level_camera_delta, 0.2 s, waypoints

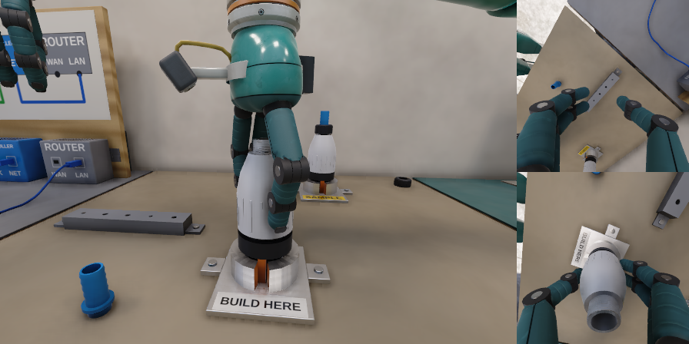R 6 83 212, 1 100 0, -32 0 95, 47, tips 0 -33 145, 12 30 146, -12 31 147. L -264 -44 281, 1 100 -1, -51 1 86, 39, tips 0 29 145, 12 -27 147, -12 -27 147. Base. Head 6 14. Camera 1016, 0 25 97, 100 0 0

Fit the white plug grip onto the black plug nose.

R501502501501545500485t500522494i500483496m500482496 L500500500500500500499t500500500i500501500m500501500 B500500500
